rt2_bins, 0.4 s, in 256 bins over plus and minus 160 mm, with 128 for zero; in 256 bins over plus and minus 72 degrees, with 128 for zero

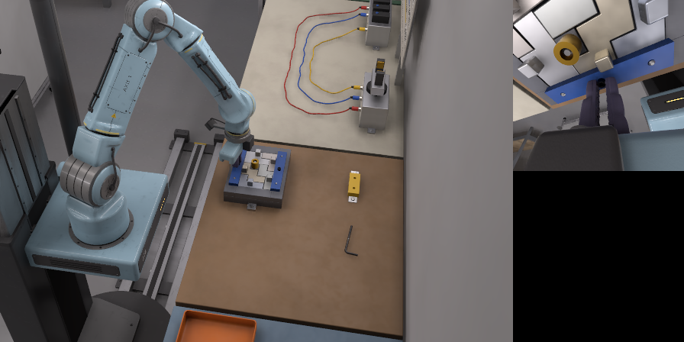R 374 258 913, 0 0 -100, -23 -97 0, 9. Base. Camera 611 -1035 2163, -10 71 -70, 99 16 2

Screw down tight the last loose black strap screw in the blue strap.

0 132 128 128 128 128 36 255 128 128 128
